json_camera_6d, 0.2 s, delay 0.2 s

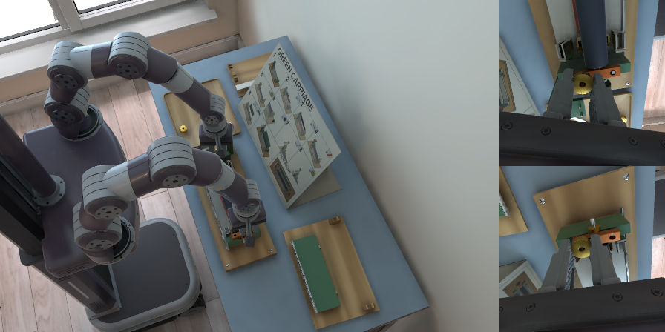R -4 177 1453, 2 47 88, -96 25 -11, 24. L -94 -45 1572, 2 48 88, -100 1 1, 24. Base. Camera 1474, -2 -47 -88
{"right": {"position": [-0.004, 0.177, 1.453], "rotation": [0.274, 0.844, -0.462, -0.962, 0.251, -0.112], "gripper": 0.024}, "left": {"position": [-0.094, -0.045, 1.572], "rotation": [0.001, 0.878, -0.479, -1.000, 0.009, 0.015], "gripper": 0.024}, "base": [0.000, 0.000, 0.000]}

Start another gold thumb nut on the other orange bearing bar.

{"right": {"position": [-0.004, 0.178, 1.454], "rotation": [-0.623, 0.692, -0.364, -0.782, -0.540, 0.312], "gripper": 0.001}, "left": {"position": [-0.095, -0.044, 1.577], "rotation": [-0.816, 0.513, -0.268, -0.579, -0.713, 0.397], "gripper": 0.000}, "base": [0.000, 0.000, 0.000]}
